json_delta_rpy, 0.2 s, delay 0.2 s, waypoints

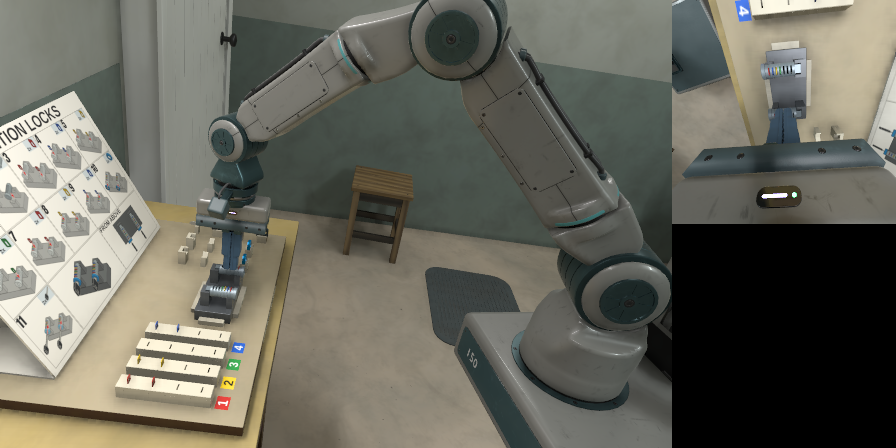R 544 -269 907, 1 -1 -100, 98 -21 1, 0. Base. Camera 572 464 1390, -23 -85 -47, -97 19 14

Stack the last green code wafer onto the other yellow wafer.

{"arm": {"position": {"x": -0.1, "y": -0.7, "z": 0.8}, "rotation": {"roll": 0.2, "pitch": 0.7, "yaw": 0.0}, "grip": 0.09}}
